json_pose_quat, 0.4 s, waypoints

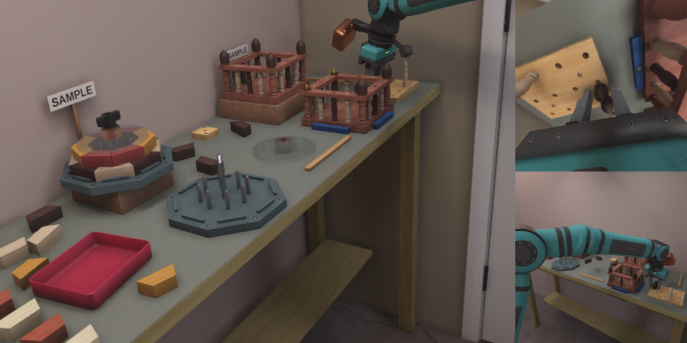R 835 -164 892, 24 4 -97, -18 98 0, 33. Camera -127 950 1324, 73 -55 -41, -63 -77 -9
{"arm": {"position": [0.835, -0.164, 0.892], "rotation": [0.121, -0.088, 0.989, 0.011], "gripper": 0.033}}

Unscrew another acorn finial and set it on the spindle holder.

{"arm": {"position": [0.835, -0.164, 0.910], "rotation": [0.121, -0.087, 0.989, 0.012]}}
